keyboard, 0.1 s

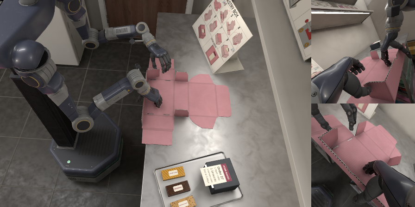R -19 1100 750, -28 96 4, 94 27 18, 83, tips 15 -3 125, 21 99 125, 4 91 125, -12 97 122, -28 97 106. L 45 1051 921, 17 84 -52, -63 50 60, 52, tips 15 -13 124, 21 -80 126, 4 -79 125, -13 -80 122, -28 -82 109. Base. Camera 1130, 2 83 56, 100 -2 0

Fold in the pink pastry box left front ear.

R> d5 r10 w1 l2 z4 middle 0 1 0 L> x2 thumb -1 -1 0
